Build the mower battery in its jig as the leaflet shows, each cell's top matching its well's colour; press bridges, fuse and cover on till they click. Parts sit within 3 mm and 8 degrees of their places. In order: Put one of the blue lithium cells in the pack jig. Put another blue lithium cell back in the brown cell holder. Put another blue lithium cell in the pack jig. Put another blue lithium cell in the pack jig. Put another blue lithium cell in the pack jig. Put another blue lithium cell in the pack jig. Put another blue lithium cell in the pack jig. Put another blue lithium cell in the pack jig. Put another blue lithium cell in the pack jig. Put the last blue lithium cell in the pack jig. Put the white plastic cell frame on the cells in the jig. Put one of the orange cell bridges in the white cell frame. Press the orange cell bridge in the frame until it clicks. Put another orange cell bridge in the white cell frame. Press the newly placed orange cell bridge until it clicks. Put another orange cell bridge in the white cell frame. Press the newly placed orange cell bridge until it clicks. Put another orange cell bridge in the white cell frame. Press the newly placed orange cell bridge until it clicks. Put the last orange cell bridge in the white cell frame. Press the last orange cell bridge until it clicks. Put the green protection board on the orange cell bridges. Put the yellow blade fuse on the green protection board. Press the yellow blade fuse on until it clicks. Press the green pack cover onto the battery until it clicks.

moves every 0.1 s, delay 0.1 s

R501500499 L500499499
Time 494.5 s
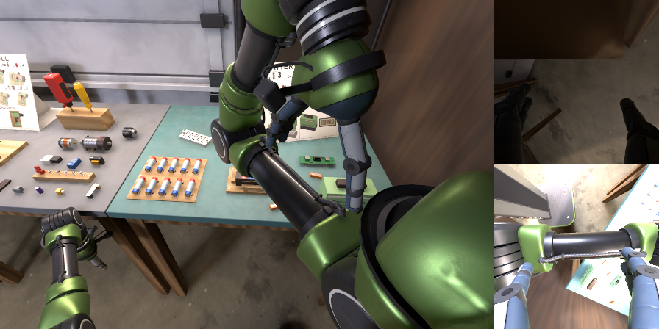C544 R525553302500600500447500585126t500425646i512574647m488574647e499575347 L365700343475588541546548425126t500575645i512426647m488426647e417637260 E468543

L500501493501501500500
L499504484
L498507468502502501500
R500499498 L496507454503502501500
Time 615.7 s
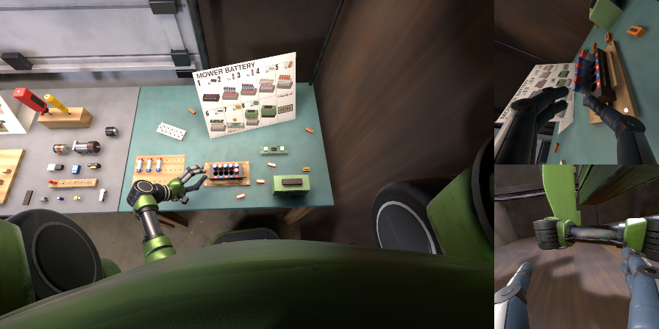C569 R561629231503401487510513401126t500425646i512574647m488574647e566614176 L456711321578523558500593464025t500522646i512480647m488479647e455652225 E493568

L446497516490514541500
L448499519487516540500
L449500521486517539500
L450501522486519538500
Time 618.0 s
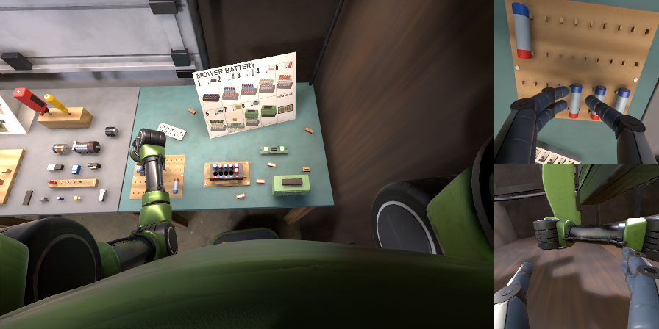C569 R561629231503401487510513401126t500425646i512574647m488574647e566614175 L406722333500600500400500496025t500522646i512480647m488479647e444652252 E493568

L501516498
hold
L500505500
hold
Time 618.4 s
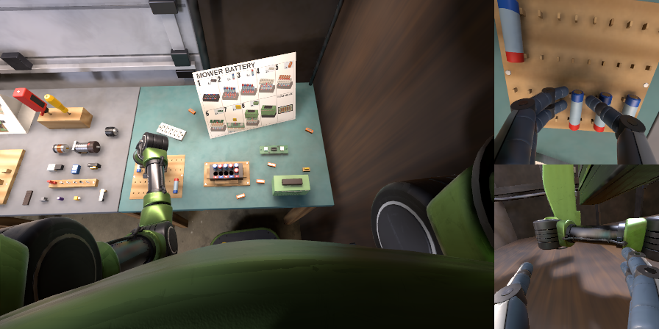C569 R561629231503401487510513401126t500425646i512574647m488574647e566614175 L407727333500600500400500497025t500522646i512480647m488479647e444652252 E493568

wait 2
Lt500495500i500505500m500506500
L500500501
Lt500495500i500505500
Lt500501500i500505500m500506500
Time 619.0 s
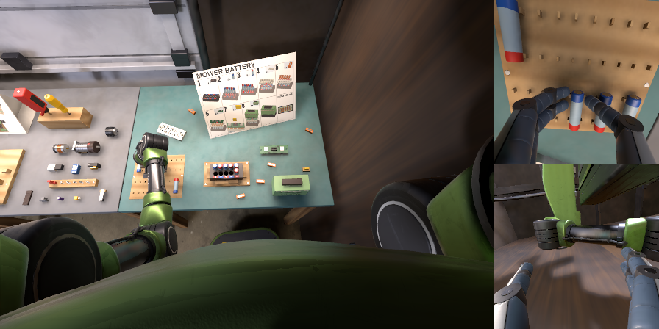C569 R561629231503401487510513401126t500425646i512574647m488574647e566614175 L406727333500600500400500497020t500520646i512483647m488483647e444652252 E493568

Li500501500m500506500
Lt500498499i500502499m500501499
Lt500490497i500505498m500504498
Lt500483494i500510496m500508496
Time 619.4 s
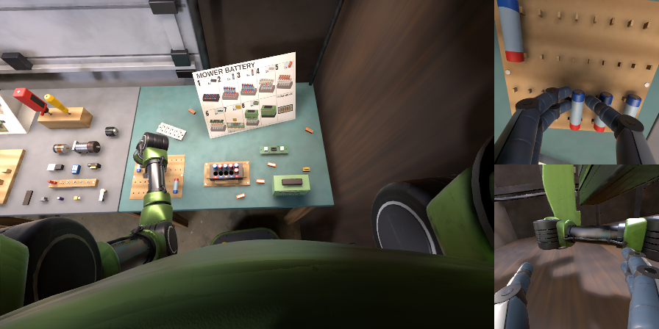C569 R561629231503401487510513401126t500425646i512574647m488574647e566614176 L407727333500600500400500497018t500521646i512484647m488486647e444652252 E493568

Lt500480492i500513495m500512495
L500500500t500485494
L500499500m500513495
L501496500t500486494m500514494
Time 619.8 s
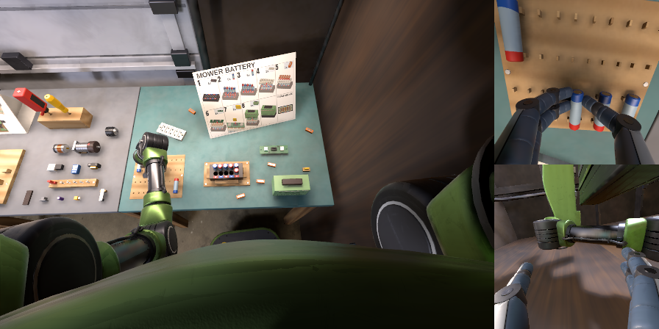C569 R561629231503401487510513401126t500425646i512574647m488574647e566614176 L406727333500600500400500497012t500515644i512486646m488486647e444652252 E493568

L501491500501499499500
L503487499503497497500t500491497i500508497m500510496
L510486498508492493500
L519487498514486487500
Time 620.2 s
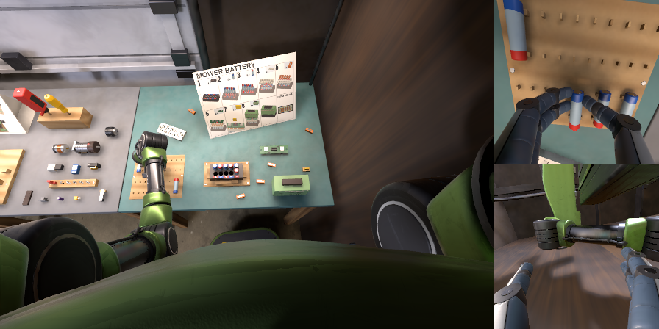C569 R561629231503401487510513401126t500425646i512574647m488574647e566614175 L407725333501600501400501496012t500516644i512486646m488486646e444652251 E493568

L529490499519482480500
L538492501522479475500t500489496i500509497m500511496
L545494502521480470500t500490496i500508497m500510496
L550495503520481467500t500488496i500509497m500511496
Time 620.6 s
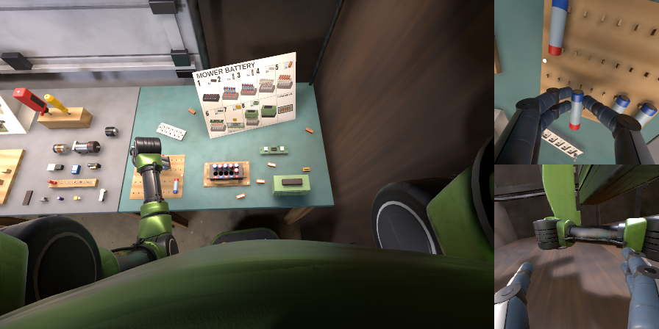C569 R561629231503401487510513401126t500425646i512574647m488574647e566614175 L416721333518596522405523479013t500516645i512486646m488486646e446653243 E493568

L554493503517482464500t500487495i500511496m500513495
L556490501514482462500t500485494i500512496m500514494
L557484498510482461500
L558479494506482460500
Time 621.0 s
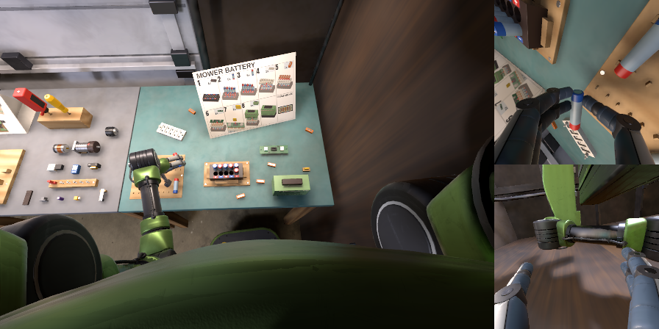C569 R561629231503401487510513401126t500425646i512574647m488574647e566614175 L434718335545576547428562469012t500516645i512486646m488487646e449653233 E493568

L558473491501483460500
L559469487498483459500
L558468484495484459500
L556470482493484459500
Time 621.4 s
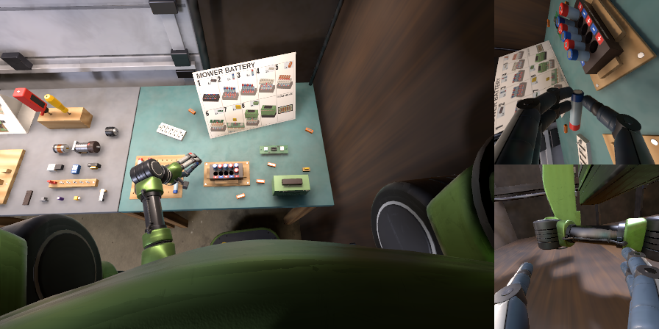C569 R561629231503401487510513401126t500425646i512574647m488574647e566614176 L454710333562549562471587461012t500516645i512486646m488487646e452652225 E493568

L552475482493484460500
L547481483493484460500
L541489484495484459500
L534494484496483459500
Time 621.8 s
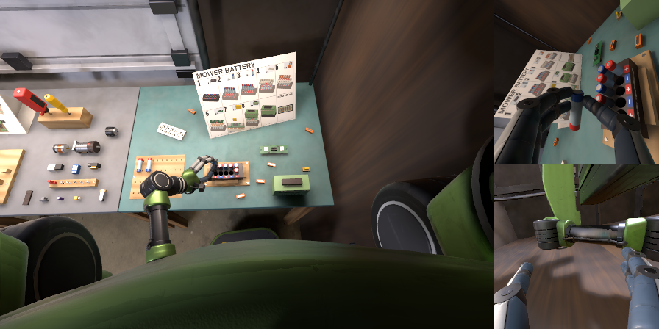C569 R561629231503401487510513401126t500425646i512574647m488574647e566614176 L472700327565524572521586453012t500516645i512486646m488487646e453650215 E493568

L527499485496482459500
L520503485495482460500
L514506486492482461500
L510509488489482462500
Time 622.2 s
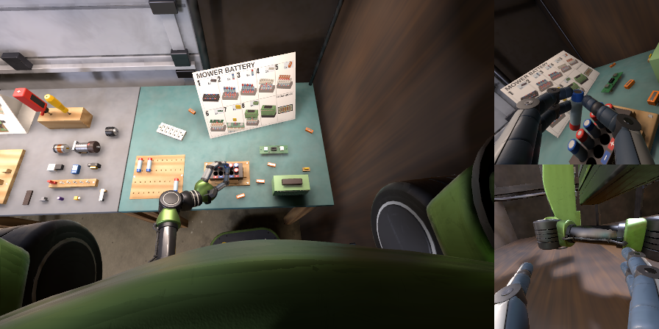C569 R561629231503401487510513401126t500425646i512574647m488574647e566614176 L483697323554499584566562458012t500516645i512486646m488487646e452648208 E493568

L506510492486483463500
L503511497484485464500
L501512501483487467500t500488495i500510496m500512495
L501512505484489472500t500491497i500508497m500510496
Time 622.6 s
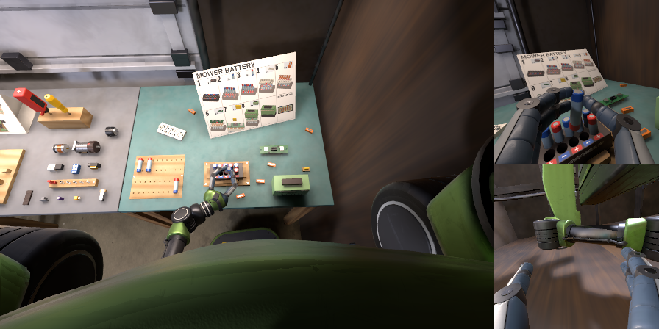C569 R561629232503401487510513401126t500425646i512574647m488574647e566614176 L485700320533492594593521469012t500516645i512486646m488487646e445647206 E493568

L502514509488493481500
L503515512493496490500
L502511511
L501506507
